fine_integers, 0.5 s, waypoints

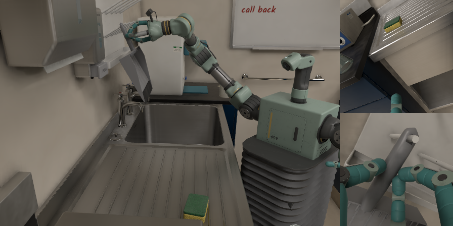R 520 -546 495, 66 -73 -17, -73 -68 9, 13, tips 0 -23 145, 5 8 142, -7 8 143. L 316 305 110, 71 -70 -7, -70 -71 -1, 142, tips 0 82 147, 71 -41 147, -71 -41 147. Camera 1189 531 601, -60 -72 -35, -77 64 0
51956,-54601,49524,18988,-7472,15396,1306,0,-2286,14519,530,844,14169,-722,798,14257,31617,30547,11027,18324,-7657,17171,14210,0,8202,14656,7110,-4106,14652,-7109,-4106,14652

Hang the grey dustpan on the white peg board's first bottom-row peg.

53854,-56294,48135,18869,-7838,15531,1545,0,1296,12077,440,-1571,13280,87,-1749,12889,31656,30520,11022,18317,-7663,17177,14210,0,8202,14656,7110,-4106,14652,-7109,-4107,14652
